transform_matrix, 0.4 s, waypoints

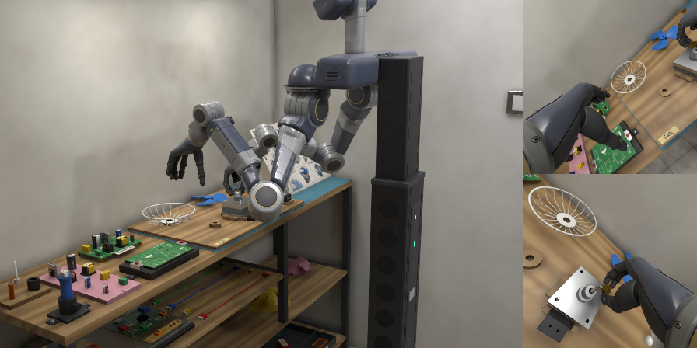R 469 16 910, 0 -1 -100, 99 14 0, 17, tips 15 31 124, 24 63 125, 6 63 124, -10 42 56, -22 41 51. L 410 334 1041, 0 0 -100, -98 21 0, 96, tips 15 9 124, 21 -102 125, 4 -102 125, -12 -103 122, -27 -100 105. Base. Camera -680 1646 1476, 52 -82 -24, -84 -53 -2
right matrix: -0.136 0.991 0.001 0.469 0.991 0.136 -0.008 0.016 -0.008 0.000 -1.000 0.910; gripper: 0.017; thumb: 0.015 0.031 0.124; index: 0.024 0.063 0.125; middle: 0.006 0.063 0.124; ring: -0.010 0.042 0.056; little: -0.022 0.041 0.051
left matrix: -0.213 -0.977 0.000 0.410 -0.977 0.213 0.002 0.334 -0.002 0.000 -1.000 1.041; gripper: 0.096; thumb: 0.015 0.009 0.124; index: 0.021 -0.102 0.125; middle: 0.004 -0.102 0.125; ring: -0.012 -0.103 0.122; little: -0.027 -0.100 0.105
base: 0.000 0.000 0.000

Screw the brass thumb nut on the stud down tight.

right matrix: -0.856 0.517 0.002 0.468 0.517 0.856 -0.006 0.017 -0.005 -0.004 -1.000 0.910; gripper: 0.018; thumb: 0.015 0.030 0.124; index: 0.024 0.064 0.125; middle: 0.006 0.063 0.125; ring: -0.010 0.041 0.058; little: -0.022 0.040 0.053
left matrix: -0.210 -0.978 0.000 0.410 -0.978 0.210 0.003 0.335 -0.003 0.001 -1.000 1.041; gripper: 0.095; thumb: 0.015 0.008 0.124; index: 0.021 -0.103 0.125; little: -0.028 -0.102 0.104
